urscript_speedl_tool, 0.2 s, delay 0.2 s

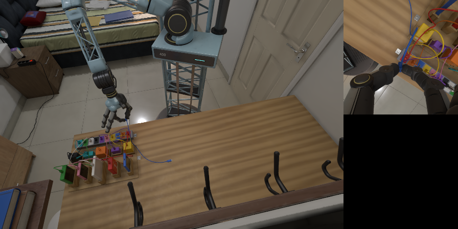R -326 821 573, 14 97 -19, -73 -3 -68, 2, tips 0 -14 175, 30 127 155, 0 11 177, -30 126 155. Camera 1016, -3 81 58, 100 4 0

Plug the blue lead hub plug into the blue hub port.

speedl(in_tool([-0.040, 0.117, 0.027, -0.38, 0.74, 0.75]), a=5)
rq_move(255)
set_thumb([0.000, 0.000, 0.000])
set_index([0.000, 0.000, 0.000])
set_middle([0.000, 0.000, 0.000])
set_ring([0.000, 0.000, 0.000])
